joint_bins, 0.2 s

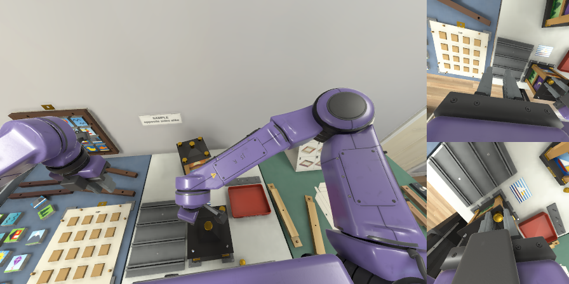R joints 116 13 71 126 79 70 -157, 286 46 184, 5 12 -99, 92 -40 0, 26. L joints 112 83 88 134 -27 -129 -81, 349 290 302, 0 0 -100, 1 -100 0, 26. Torso joints 790. Base. Camera 129 -9 705, 67 -8 -74, -11 -99 0

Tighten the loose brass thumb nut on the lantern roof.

128 123 127 122 133 134 122 92 128 128 128 128 128 128 128 69 128 128 128 128
